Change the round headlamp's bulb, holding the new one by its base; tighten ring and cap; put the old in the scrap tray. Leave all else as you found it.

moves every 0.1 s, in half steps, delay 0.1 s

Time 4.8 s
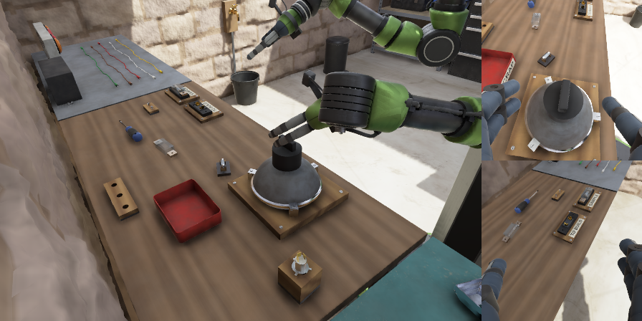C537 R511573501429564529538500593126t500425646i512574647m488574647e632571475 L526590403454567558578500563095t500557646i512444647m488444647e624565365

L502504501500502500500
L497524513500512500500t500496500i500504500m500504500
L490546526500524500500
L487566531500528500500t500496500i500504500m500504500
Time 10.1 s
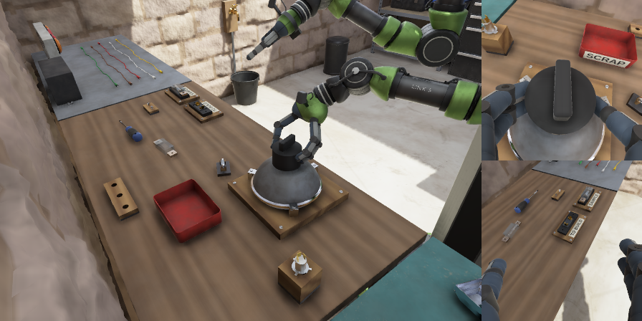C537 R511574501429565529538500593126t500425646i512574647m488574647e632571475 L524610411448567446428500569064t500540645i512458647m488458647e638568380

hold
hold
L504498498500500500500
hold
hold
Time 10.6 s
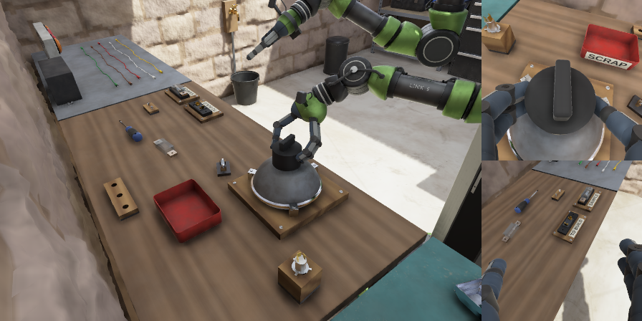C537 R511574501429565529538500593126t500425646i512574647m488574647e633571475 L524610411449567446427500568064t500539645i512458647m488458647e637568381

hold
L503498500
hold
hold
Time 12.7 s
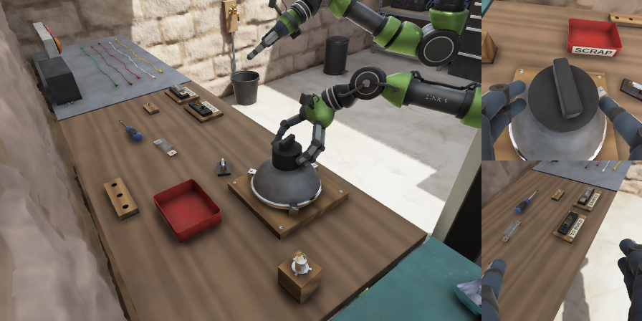C537 R511574501429565529538500593126t500425646i512574647m488574647e632571475 L525610411437567461447500585084t500552646i512451647m488451647e644570374

L504498493500546500500t500499500
L502496494502546501500
L504498495500546500500
L504498495502546501500
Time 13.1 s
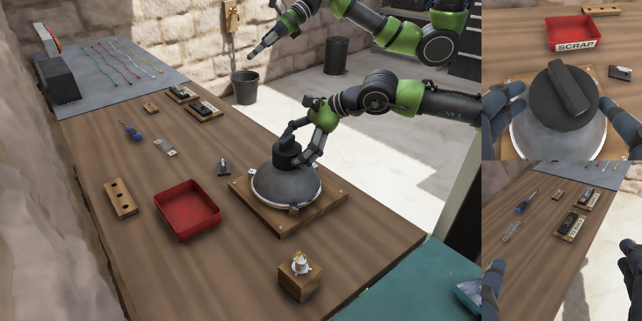C537 R511574501429565529538500593126t500425646i512574647m488574647e632571475 L525610410429567479472501596083t500551646i512451647m488451647e649570370

L504498495500546500500
L504498495502546501500
L501496496500546500500
L501498496500546500500
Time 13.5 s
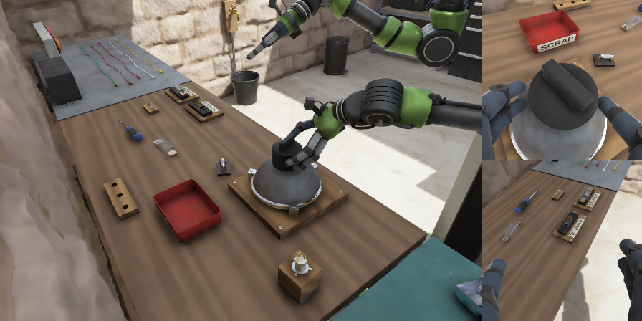C537 R511574501429565529538500593126t500425646i512574647m488574647e632571475 L525610410426567499498500600083t500551646i512451647m488451647e650571369

L501498496500546500500
L501498496502546501500
L500498494502546501500
L501498493500546500500
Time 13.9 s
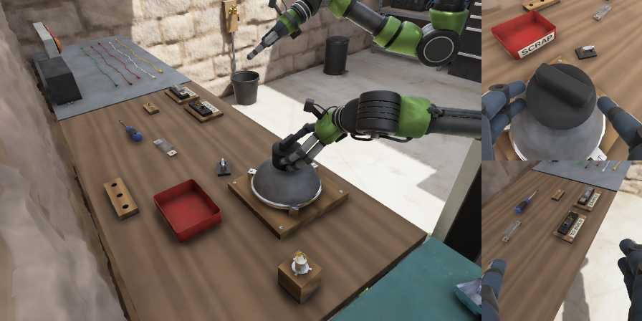C537 R511574501429565529538500593126t500425646i512574647m488574647e632571475 L525609410428567519525500597083t500551646i512451647m488451647e646570369

L500498494500546500500
L501498496500542500500
L501498496500530500500
hold
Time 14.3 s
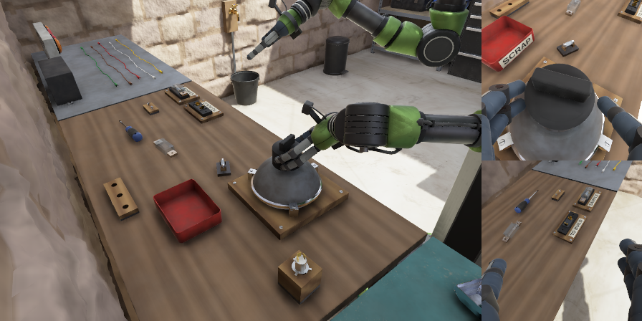C537 R511574501429565529538500593126t500425646i512574647m488574647e632571475 L525610409436567537550500586083t500551646i512451647m488451647e639569368

hold
hold
hold
L499500502t500495500i500505500m500505500
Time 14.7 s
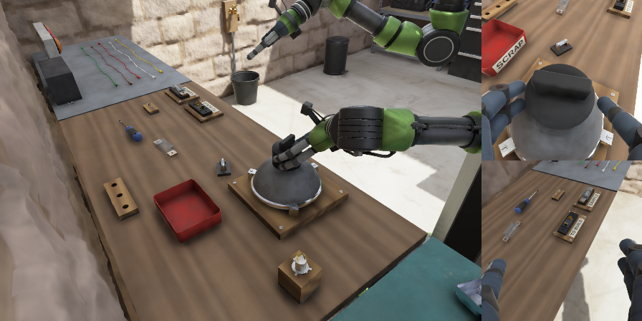C537 R511574501429565529538500593126t500425646i512574647m488574647e632571475 L525609409438567542556500583083t500551646i512451647m488451647e636569368

L496500502
Lm500505500
Lt500495500i500505500m500505500
Lt500495500i500505500m500505500
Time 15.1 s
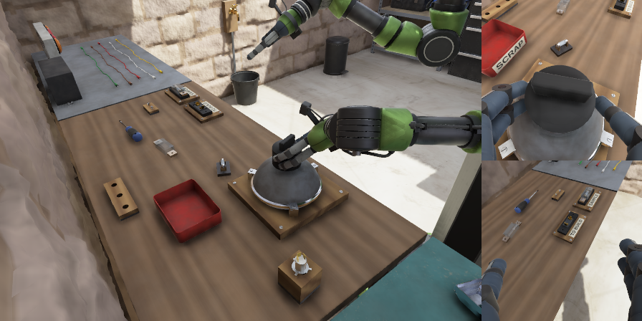C537 R511574501429565529538500593126t500425646i512574647m488574647e632571475 L524609409438567542556500583074t500546646i512455647m488455647e635568368

Lt500495500i500505500m500501500
Lt500495500i500499500m500499500
Lt500493500i500505500m500506500
Lt500480496i500516498m500517498
L503500500500498500500t500468491i500528495m500528495
L503498503500486500500t500465489i500531494m500531494
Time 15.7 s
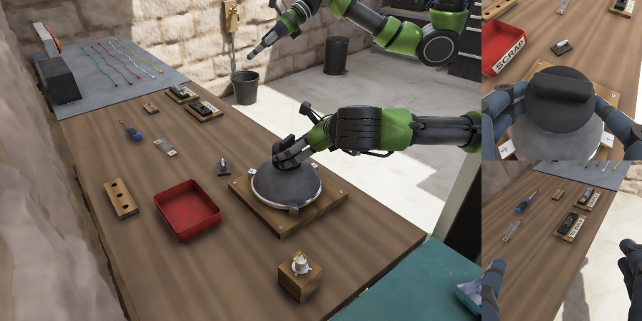C537 R511574501429565529538500593126t500425646i512574647m488574647e632571475 L524609409438567541556500583067t500541646i512456647m488457647e636568368

L505498504500470500500t500464488i500532493m500532493
L505498504500458500500m500533493
L505498504500452500500t500465489
L506498505502452501500
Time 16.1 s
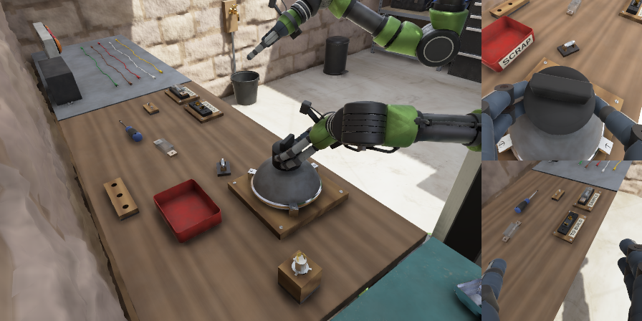C537 R511574501429565529538500593126t500425646i512574647m488574647e632571475 L524610410433567532544500590064t500539645i512457647m488457646e640569368

L505498507502452501500
L503498505502452501500
L503498505500452500500
L503498505500452500500
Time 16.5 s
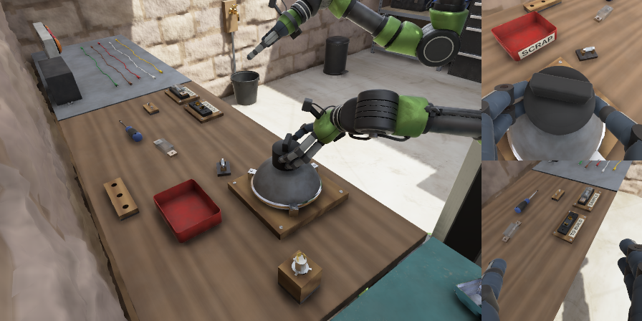C537 R511574501429565529538500593126t500425646i512574647m488574647e632571475 L524610410427567512517501599064t500539645i512457647m488457646e647570369

L503498505500452500500
L502498507502452501500
L502498507502452501500
L502498507502452501500
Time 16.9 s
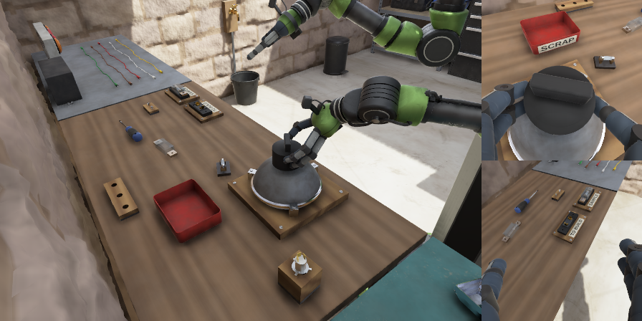C537 R511574501429565529538500593126t500425646i512574647m488574647e632571475 L524610410427567491489501599064t500539645i512457647m488457646e649571370

L502498507500452500500
L502498507500452500500
L501498508500452500500
L501498508500452500500
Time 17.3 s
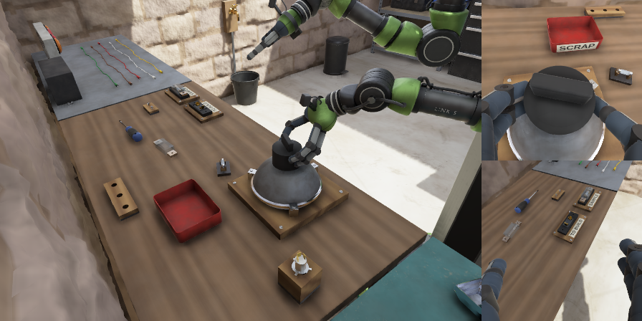C537 R511574501429565529538500593126t500425646i512574647m488574647e632571475 L524609411432567471462501592064t500539645i512457647m488457646e646570372

L501498508500452500500
L499498507500452503500
L499496507500454503500
L500492506499468502500
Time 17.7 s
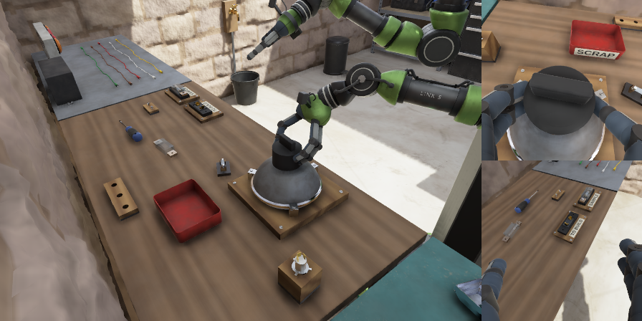C537 R511574501429565529538500593126t500425646i512574647m488574647e632571475 L524609411442567453438501578064t500539645i512457647m488457646e640569378

L502490504500482500500
hold
L502492501
L501496498
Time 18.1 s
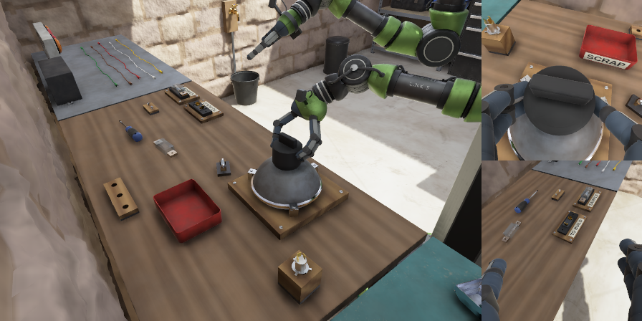C537 R511574501429565529538500593126t500425646i512574647m488574647e632571475 L524608412449567446427500569064t500539645i512457647m488457646e636568381

hold
hold
hold
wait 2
L503498497
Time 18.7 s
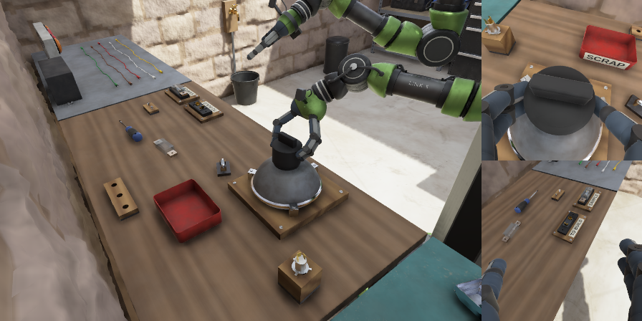C537 R511574501429565529538500593126t500425646i512574647m488574647e632571475 L523608412449567446427500568064t500539645i512457647m488457646e636567381

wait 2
L505476494t500469492i500529495m500529495
L508454488500502500500t500473493i500526495m500527495
L514434481500508500500t500475494i500524496m500525496
L524432473500516500500t500477495i500523496m500523496
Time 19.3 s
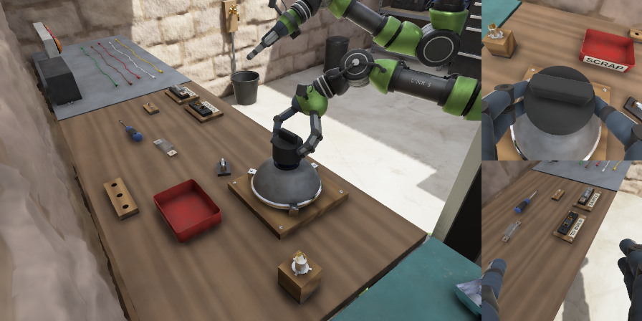C537 R511574501429565529538500593126t500425646i512574647m488574647e632571475 L524604411449567446428500569065t500539645i512457647m488457646e637568381

L538452462500528500500t500477496i500521497m500522497
L549482453500536500500t500478496m500521497
L556510445500542500500i500520497
L557524444500544500500t500479496m500520497
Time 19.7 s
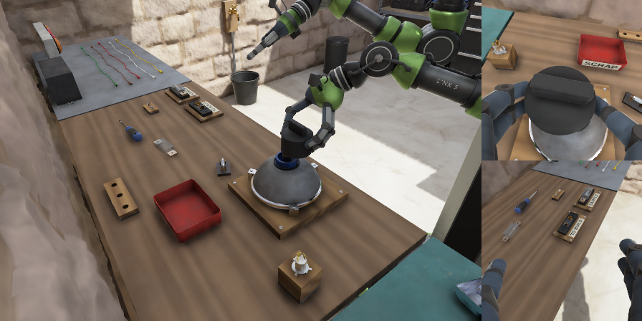C537 R511574501429565529538500593126t500425646i512574647m488574647e632571475 L530597405441567455440501580065t500540645i512457646m488458646e645570374

L557534444500544500500i500519497
L556540445499544502500
L556546445499544502500
L556550445500546500500
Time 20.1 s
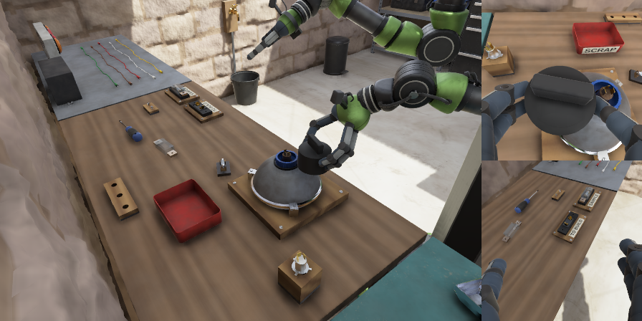C537 R511574501429565529538500593126t500425646i512574647m488574647e632571475 L539603396432567472463501593065t500540645i512458646m488458646e662571365

L554552444502546501500t500480497m500519498
L556552445502546501500i500518498
L554552447502544501500
L554550447502544501500
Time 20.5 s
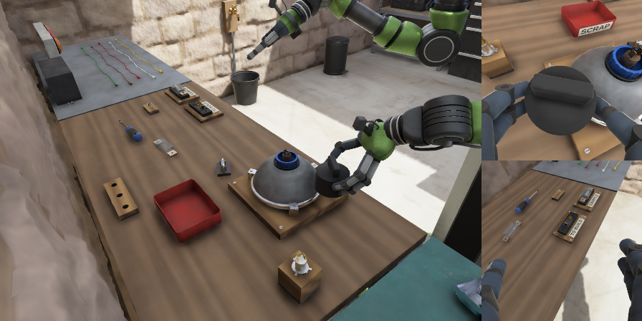C537 R511574501429565529538500593126t500425646i512574647m488574647e632571475 L548613386427568491489501599065t500540645i512458646m488458646e676569364

L552550447500544503500
L552552447499544502500
L548560454499540502500
L538566462500532500500
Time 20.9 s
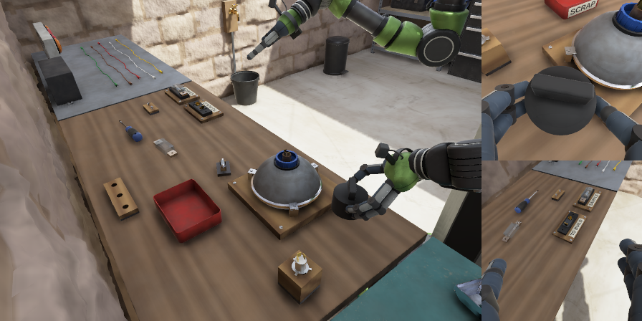C537 R511574501429565529538500593126t500425646i512574647m488574647e632571475 L557622378426567510514500599065t500540645i512458646m488458646e679568371

L527566475500522500500
L515558486
L507546495
L504532498
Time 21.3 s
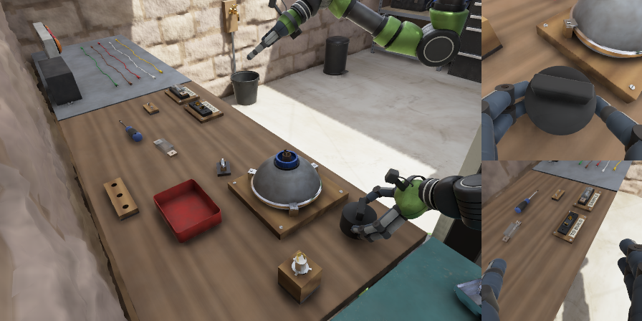C537 R511574501429565529538500593126t500425646i512574647m488574647e632571475 L561633374428567520527500596065t500540645i512458646m488458646e674569373

L503518500
hold
hold
hold
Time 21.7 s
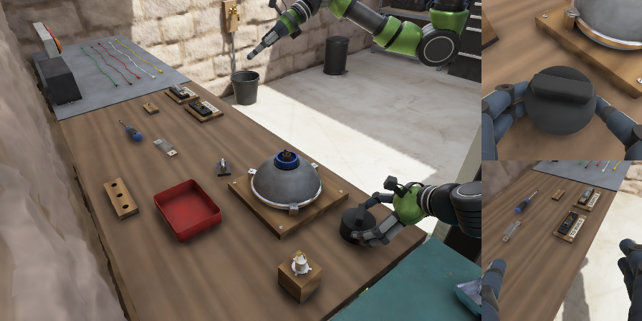C537 R511574501429565529538500593126t500425646i512574647m488574647e632571475 L561636374428567520527500596065t500540645i512458646m488458646e673569373

hold
hold
L502500501
hold
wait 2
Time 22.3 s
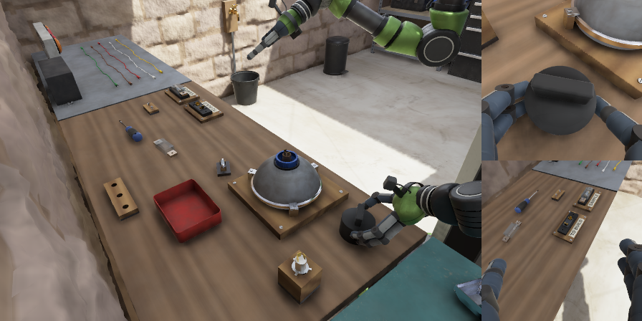C537 R511574501429565529538500593126t500425646i512574647m488574647e632571475 L561636374428567520527500596065t500540645i512458646m488458646e673569373

L502498501500502500500t500484498i500514499m500514499
Lt500495500i500505500m500505500
Lt500501500i500499500m500499500
L501496498t500502500i500498500m500498500
L501476498t500503500i500497500m500497500
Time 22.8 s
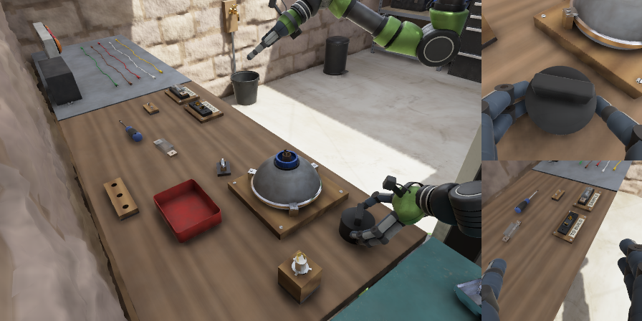C537 R511574501429565529538500593126t500425646i512574647m488574647e632571475 L561636374429567520527500596069t500542645i512456647m488457647e673569373

L501450498t500504500i500496500m500496500
L502424501t500510500i500492500m500492500
L498412506t500508500i500494500m500494500
L480410520501506498500i500497500
